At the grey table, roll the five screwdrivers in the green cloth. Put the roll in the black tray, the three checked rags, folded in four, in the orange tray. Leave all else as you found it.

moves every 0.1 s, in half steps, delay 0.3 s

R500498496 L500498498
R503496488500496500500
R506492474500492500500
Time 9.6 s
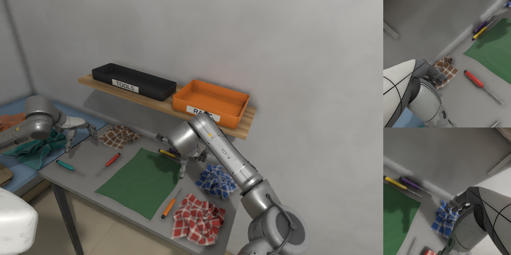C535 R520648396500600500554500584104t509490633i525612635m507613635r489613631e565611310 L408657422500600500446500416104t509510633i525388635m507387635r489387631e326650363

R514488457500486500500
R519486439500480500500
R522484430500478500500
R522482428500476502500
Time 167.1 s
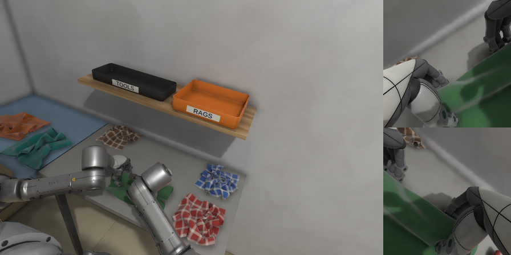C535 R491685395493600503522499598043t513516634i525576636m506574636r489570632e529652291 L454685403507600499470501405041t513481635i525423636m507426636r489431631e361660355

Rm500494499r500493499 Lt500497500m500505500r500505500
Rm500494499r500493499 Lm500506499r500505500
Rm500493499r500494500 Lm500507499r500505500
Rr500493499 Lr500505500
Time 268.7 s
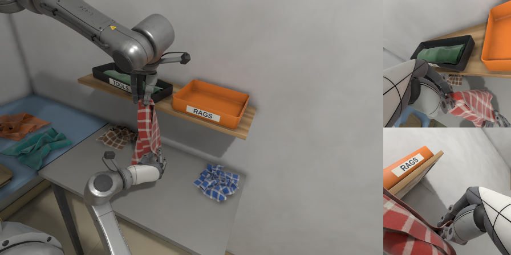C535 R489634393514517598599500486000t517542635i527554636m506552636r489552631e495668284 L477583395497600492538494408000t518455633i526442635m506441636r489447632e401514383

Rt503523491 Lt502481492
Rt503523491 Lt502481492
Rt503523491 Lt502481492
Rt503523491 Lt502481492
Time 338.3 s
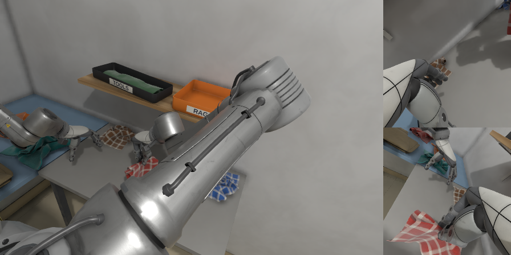C535 R475644394500600500424500566002t516538635i525555636m506556636r489553632e541537330 L413663417502600503446504416104t509510633i525388635m506387635r489387631e320570393

R525440488498524500500t503526490
R525436488496526500500t503526490
R527436488496526500500t503526490
R525436488496526500500t503526490
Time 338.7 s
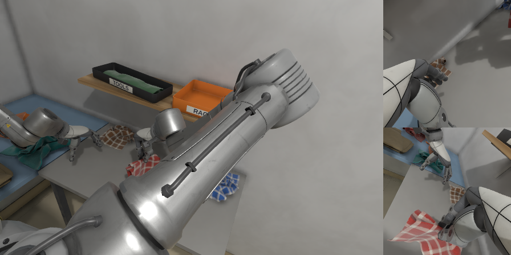C535 R478637392500600499432501573002t516538635i525555636m506556636r489553632e541529324 L413663417502600503446504416104t509510633i525388635m506387635r489387631e320570393

R525436488496526500500t503526490
R525436488496526500500t503526490
R525436490498526500500t503526490
R525436488498526500500t503526490
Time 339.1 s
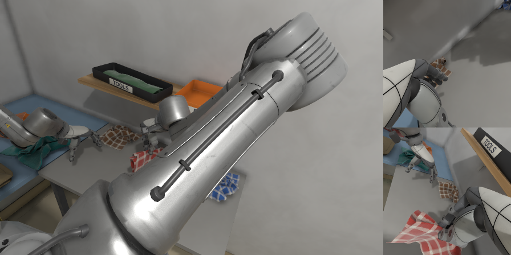C535 R483624390499600496446502584002t516538635i525555636m506556636r489553632e538515316 L413663417502600503446504416104t509510633i525388635m506387635r489387631e320570393

R527436488496526500500t503526490
R527436488498526500500t503526490
R531438489500526498500t503526490e478456456
R535442487500526496500t503526490e488466455
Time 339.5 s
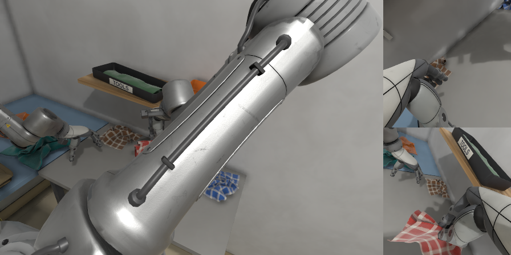C535 R488611388497600495463504593002t516538635i525555636m506556636r489553632e532502307 L413663417502600503446504416104t509510633i525388635m506387635r489387631e320570393

R537442485500528496500t503526490e490470455
R537442487502528496500t503526490e496476453
R537442487502528496500t503526490e506488454
R537442487502528496500t503526490e520498456
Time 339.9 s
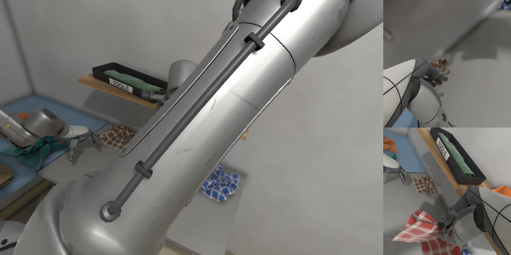C535 R495599387497600495481504598002t516538635i525555636m506556636r489553632e529494296 L413663417502600503446504416104t509510633i525388635m506387635r489387631e320570393

R537442487502526496500t503526490e530508458
R537442487502526496500t503526490e533514463
R537442487502528498500t503526490e533520465
R537442487502528498500t503526490e533522471
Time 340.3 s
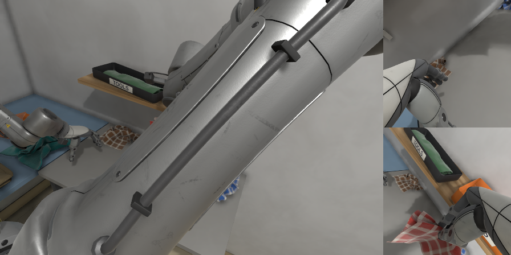C535 R503586384498600498503502600002t516538635i525555636m506556636r489553631e533493286 L413663417502600503446504416104t509510633i525388635m506387635r489387631e320570393

R537444489502526496500t503526490e530522477
R538450497502524496500t503526490e525520490
R540460507504522496500t503526490e520520500
R538472519506518497500t503526490e519522512 L500498498
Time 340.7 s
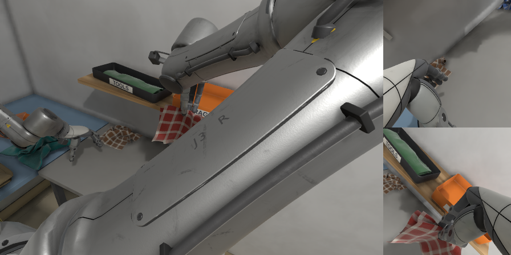C535 R510575382498600500520501598002t516538635i525555636m506556636r489553631e540498278 L413663417502600503446504416104t509510633i525388635m506387635r489387631e320570393

R538480527506514497500t503526490e518524520
R535486533504512498500t503526490e516522527
R533490539504508498500t503526490e505514533
R528494545504504498500t503526490e497506538
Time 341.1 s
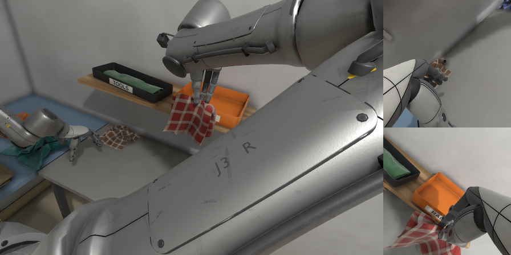C535 R518568385501600503534497594002t516538635i525555636m506556636r489553631e545502278 L413663417502600503446504416104t509510633i525388635m506387635r489387631e320570393

R524498548t503526490e492504541
R522498550502500498500t503526490e490504545
R522500550502500498500t503526490e490506545
R522500548504500498500t503526490e492508543
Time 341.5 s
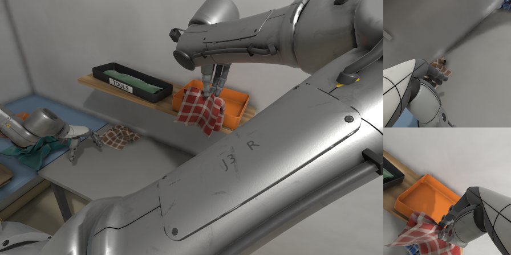C535 R525567394502600505539495592002t516538635i525555636m506556636r489553631e545504285 L413663417502600503446504416104t509510633i525388635m506387635r489387631e320570393

R520504544t503526490e493510540
R519506540t503526490
R517508536504500498500t503526490
R517508536t503526490
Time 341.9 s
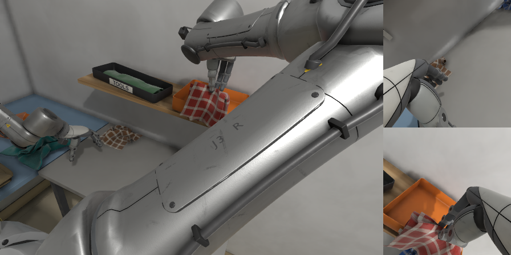C535 R529567405502600506539494592002t516538635i525555636m506556636r489552631e543505293 L413663417502600503446504416104t509510633i525388635m506387635r489387631e320570393

R515508533t503526490
R512508527t503526490
R509504517t503526490
R505500506t503526490
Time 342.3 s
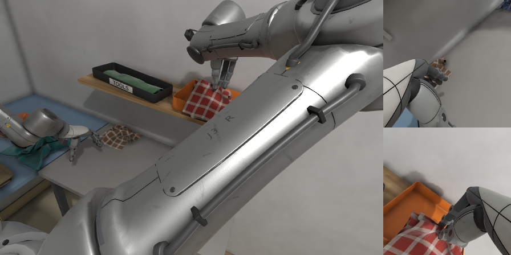C535 R533569413503600507538492592002t516538635i525555636m506557636r489552631e542508299 L413663417502600503446504416104t509510633i525388635m506387635r489387631e320570393

Rt503526490
Rt503526490
Rt503526490
Rt503526490
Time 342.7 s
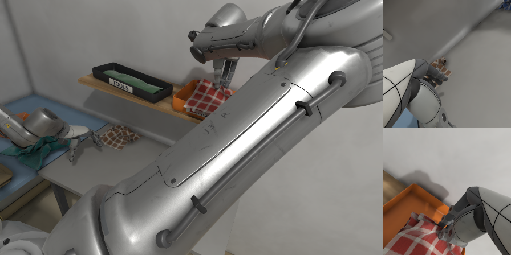C535 R535570417503600507538492592002t516538635i525555636m506557636r489552631e542509302 L413663417502600503446504416104t509510633i525388635m506387635r489387631e320570393

Rt503526490
Rt503526490
Rt503526490
R500500498t503526490
R504504504t503526490
R507510515t503526490
R512516527t503526490e491510533
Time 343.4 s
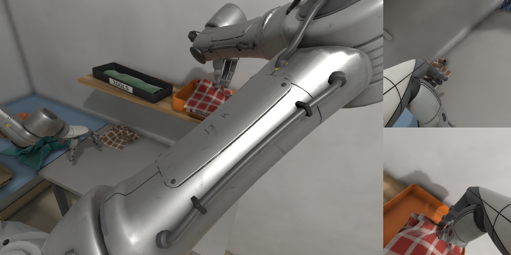C535 R535570417503600508538492592002t516538635i525555636m506557636r489552631e542509302 L413663417502600503446504416104t509510633i525388635m506387635r489387631e320570393

R515522533t503526490e489514539
R517526534t503526490
R515530531502500498500t503526490
R514534529504500498500t503526490
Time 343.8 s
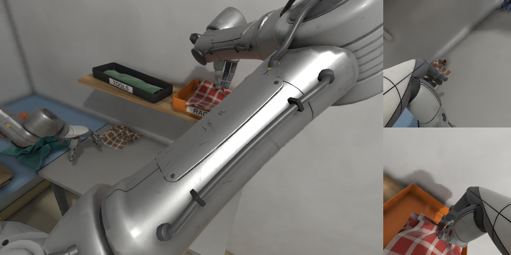C535 R537573422503600507538492592002t516538635i525555636m506557636r489552631e541510307 L413663417502600503446504416104t509510633i525388635m506387635r489387631e320570393

R512538525t503526490
R510538521t503526490
R509536517t503526490
R507534515504502500500t503526490
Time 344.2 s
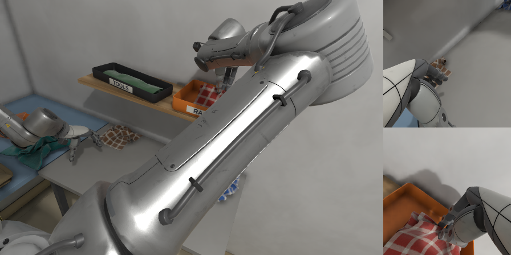C535 R540581429504600509538491592002t516538635i525555636m506557636r489552631e541515313 L413663417502600503446504416104t509510633i525388635m506387635r489387631e320570393

R505532508t503526490e496518522
R503524506t503526490e494514520
R502516502t503526490
R502508500500500500500t503526491
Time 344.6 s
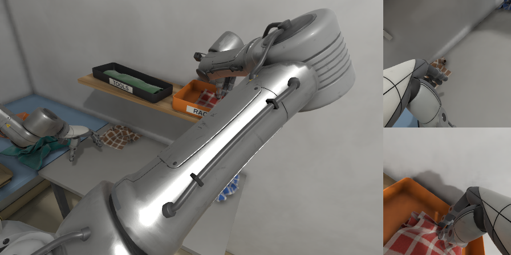C535 R541588433504599510539490592002t516538635i525555636m506557636r489552631e541519317 L413663417502600503446504416104t509510633i525388635m506387635r489387631e320570393

Rt503526491
Rt503526491
Rt503526490
Rt503525490
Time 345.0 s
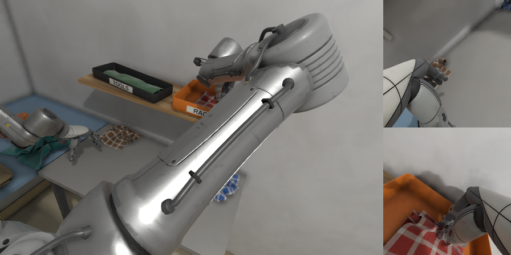C535 R542591434504599510539490592002t516538635i525556636m506557636r489552631e541520318 L413663417502600503446504416104t509510633i525388635m506387635r489387631e320570393

Rt501515494i499494497m500500498r499507501
R500498496502500498500t499497498i500511500m500513499r499516501
Rt498486499i500520500m500516499r500520501
Rt497483500i500521499m500517499r500520500
R500498496502500500500t498487500i499514499m500511500r500511499
Rt499496500i499505499m500505500r500506499
R500498496504500498500
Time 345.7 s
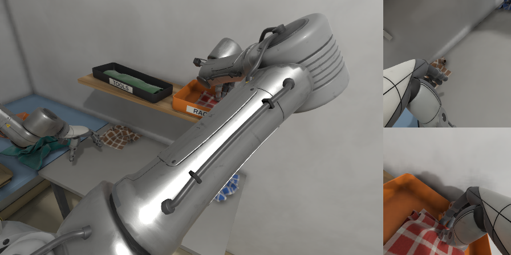C535 R542591434505599510539489591029t515528634i525573636m507573635r489572632e541520318 L413663417502600503446504416104t509510633i525388635m506387635r489387631e320570393

Ri500499500
R498498496
R498498496502500500500
hold
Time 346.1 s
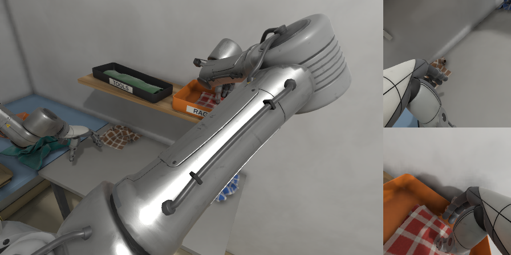C535 R542590434505599512539487591038t514524634i524578635m507578635r488578631e542521317 L413663417502600503446504416104t509510633i525388635m506387635r489387631e320570393

R500496496502500498500
R502492496504500498500
R502488498
R500482498
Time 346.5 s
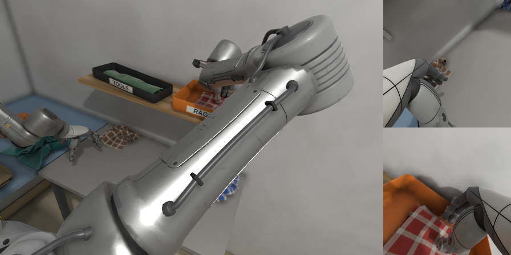C535 R541590434505599513539486591038t514524634i525577635m507578635r488578631e542521317 L413663417502600503446504416104t509510633i525388635m506387635r489387631e320570393

R500478498502500500500
R499472494
R499468490
R495462486498500500500
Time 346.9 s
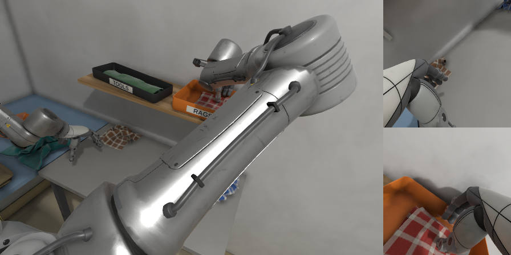C535 R542588434506599515538484591038t514524634i525577635m507578635r488578631e542520316 L413663417502600503446504416104t509510633i525388635m506387635r489387631e320570393

R494458481
R492456479498500502500e489476491
R492458481498500502500
R493464483
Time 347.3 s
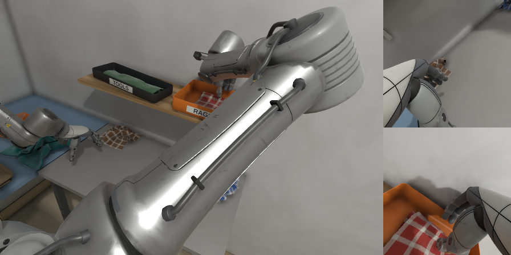C535 R541581432506599515538484591038t514524634i525577635m507578635r488578631e542516313 L413663417502600503446504416104t509510633i525388635m506387635r489387631e320570393

R497476488498500500500
R501486492
R500494496
hold
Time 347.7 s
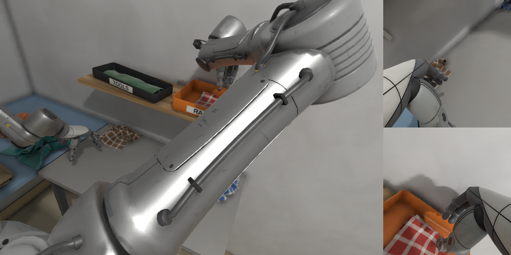C535 R540574429505599514538485591038t514524634i525577635m507578635r488578631e540512310 L413663417502600503446504416104t509510633i525388635m506387635r489387631e320570393

hold
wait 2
R500498496
hold
hold
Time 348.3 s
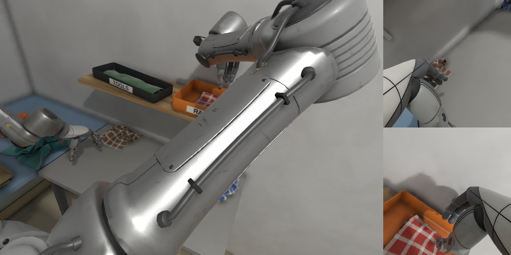C535 R540573429505599513538486591038t514524634i525577635m507578635r488578631e540512310 L413663417502600503446504416104t509510633i525388635m506387635r489387631e320570393

R503504490496500502500
R508508483492500503500
R512516475488500505500
R515520471485500507500
R517522469483500507500
R517522471483500507500
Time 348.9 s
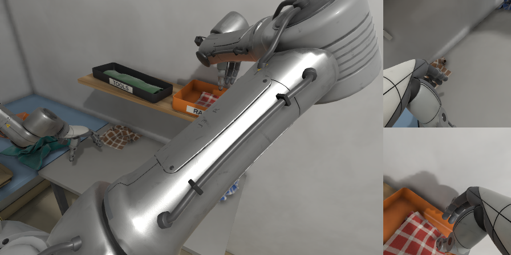C535 R541575426503600508539491592038t514524634i525577635m507578635r488578631e541513309 L413663417502600503446504416104t509510633i525388635m506387635r489387631e320570393

R514524477488500505500
R513524485492500503500
R510526495494500501500
R508526503e494512522
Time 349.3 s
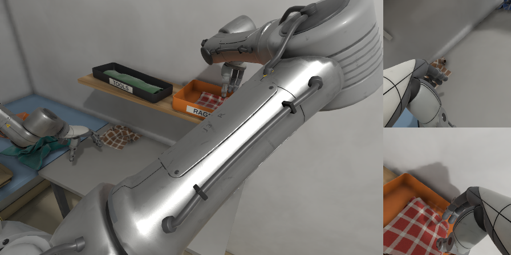C535 R544580421499600498539503592038t514524634i525577635m507578635r488578631e543514309 L413663417502600503446504416104t509510633i525388635m506387635r489387631e320570393

R505526506
R503524508
R503522508
R505522506
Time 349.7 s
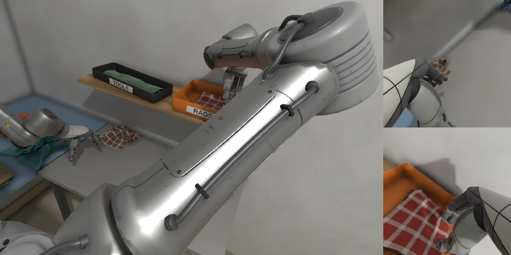C535 R546585421498600495539506592038t514524634i525577635m507578635r488578631e543516311 L413663417502600503446504416104t509510633i525388635m506387635r489387631e320570393

R505520506
R505518506
R504514504
R502512502
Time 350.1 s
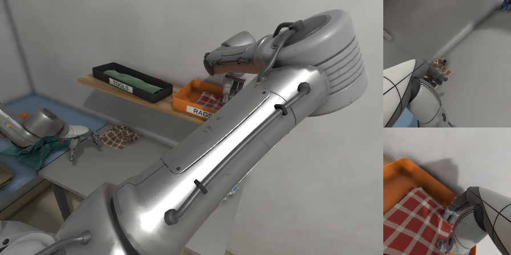C535 R547590423498600495539506592038t514524634i525577635m507578635r488578631e543519314 L413663417502600503446504416104t509510633i525388635m506387635r489387631e320570393

R502506500
hold
Rm500501501
hold
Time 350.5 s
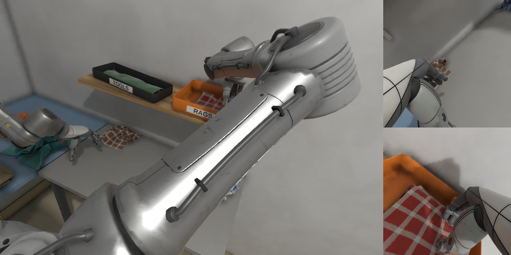C535 R547593424498600495539505592037t514524634i524577635m507577635r488578631e543521315 L413663417502600503446504416104t509510633i525388635m506387635r489387631e320570393

hold
R498492496i501501501
R498482496m500502501
R498470496
R496460496
R491456489502500500500m500500499e490482495
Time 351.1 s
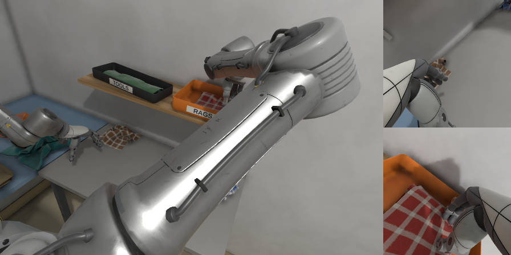C535 R547591424498600495539505592038t514524634i525578636m507578636r488578631e543520315 L413663417502600503446504416104t509510633i525388635m506387635r489387631e320570393

R485454483504500498500m500499499
R478450476506500497500
R474450472508500497500
R471450469508500497500
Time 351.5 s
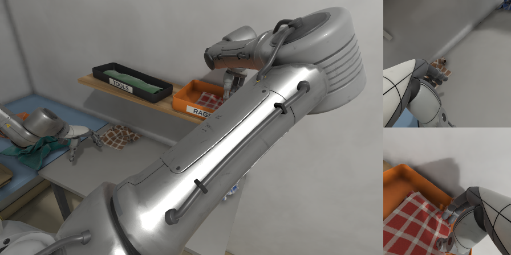C535 R545583423498600496539504592038t514524634i525578636m507578635r488578631e542516312 L413663417502600503446504416104t509510633i525388635m506387635r489387631e320570393

R473452469508500497500
R476460476508500499500
R484472481506500499500e495484486
R491484489
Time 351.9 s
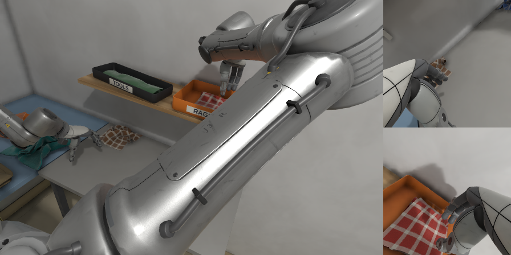C535 R540573418501600502539497592038t514524634i525578636m507578635r488578631e542510304 L413663417502600503446504416104t509510633i525388635m506387635r489387631e320570393

hold
hold
hold
R500498482t500501500i499498499m500499500r500499500 L518500496500502500500t501495501i500503501m500502500r500502500
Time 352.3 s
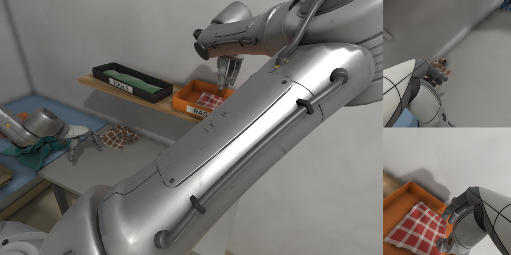C535 R537569416502600505539494592038t514524634i525578636m507578635r488578631e542508301 L413663417502600503446504416104t509510633i525388635m506387635r489387631e320570393

R497496464500498500500 L539500495t501492501i500506501m500505500r500506500
R495494441500496500500 L563502493500504500500t502490501i500509500m500509500r500509500
R492494429498494502500 L577504491500504500500t502490500i500510499m500510500r500510500e571516536
R493494423498494502500 L587504490500506500500t502490500i500509499m500511500r500510500e583514539
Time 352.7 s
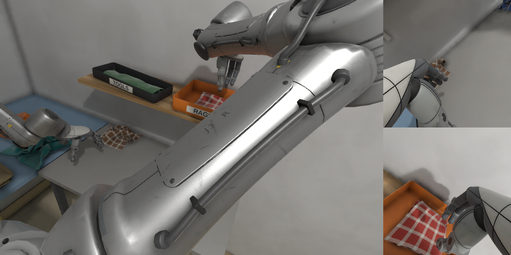C535 R537569413502600505538494592036t514524634i525576635m507577635r488578631e543508298 L417663417502600503445504416099t509505634i525391636m506389635r489390631e323571395

R493494421498494502500 L589504492502506500500t502490500i500509500m500511500r500511500e585516534
R491494421498494500500e520502437 L587504494502506500500t502489500i500510500m500511500r500511500e584518529
R489494423498494500500e517502439 L587504492500506500500t502489500i500511500m500510500r500511500e584518523
R489492423498494500500e517506439 L587504492500506500500t502490500i500511500m500510500r500511500e585516519
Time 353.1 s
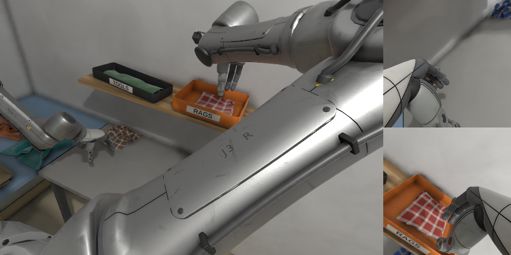C535 R535568399502600505535495594036t514525634i524576635m507577635r488577631e548508285 L433665415502600503442503419073t512492634i525404635m506403635r489403631e339574402

R490496425498494502500e519514439 L585506491t501491500i500511500m500511500r500511500e583518515
R496504431500496504500e521522446 L585504491502504498500t501493500i500505500m500510500r500505500e583516511
R503516442502498504500e528536452 L587504492502506498500t500498500i500505500m500505500r500505500e582514507
R514530457503500506500e534550461 L587506494500506500500t500498500m500503500e582514505
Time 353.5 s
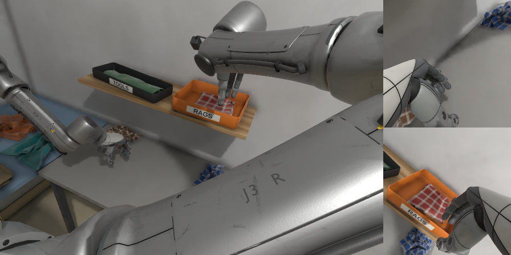C535 R533567383501600505531495595036t514525634i524576635m507577635r488577631e552509271 L451666414502600502439503421046t514480634i525418635m506416635r489417631e356577406

R521540468505502510500 L585506493500506500500t500493499i500505500m500502500e578512501
R525546472507502511500 L585506493t500501500i500501500m500501500e579512497
R523546472507502511500 L585506495t500498500i500502500m500501500e579514493
R521546472507504511500 L585506495t500502500i500499500e579516489
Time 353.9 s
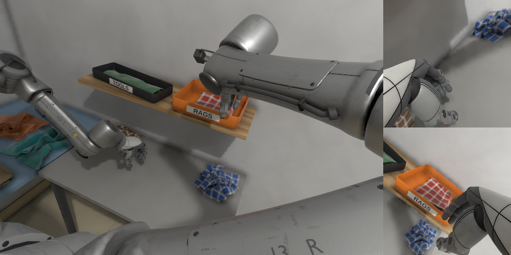C535 R536573374497600508531494595036t514525634i524576635m507577635r488577631e558519260 L470668412501600502436503423036t514475634i524423635m506423635r489422631e373579407

R521546472509504511500 L585508497e580518485
R523546472509502509500 L585508497502498498500t500501500e584522479
R525546472509502509500e515548463 L584508499e582520475
R523546472507504511500 L585510497500498498500e585522471
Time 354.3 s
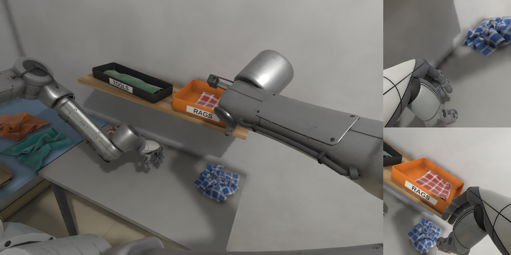C535 R541583369490599514533491594036t514525634i524576635m507577635r488577631e562528252 L488670412502600502435503424035t514475634i524424635m506424635r489422631e390582404

R523546472507504511500 L584510499500498498500e583524467
R520542474509504511500 L586508500e584524461
R520544474509504509500 L584508499502496498500e584526455
R522546474509504509500 L585508497e583526449
